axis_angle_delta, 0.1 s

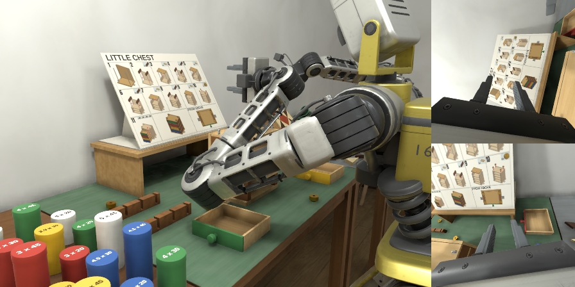R 481 -224 240, 79 22 -58, 27 -96 0, 34. L 420 16 327, 95 -32 0, 0 0 -100, 44. Base. Camera -141 825 383, 59 -77 -23, -79 -61 0

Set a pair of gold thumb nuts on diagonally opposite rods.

right position: 0.6 1.3 0.8; rotation: 0.09 -0.92 0.39 5.1; gripper: 4.4
left position: 1.9 0.3 -0.6; rotation: 0.61 0.73 -0.31 4.8
base: 0.0 0.0 0.0
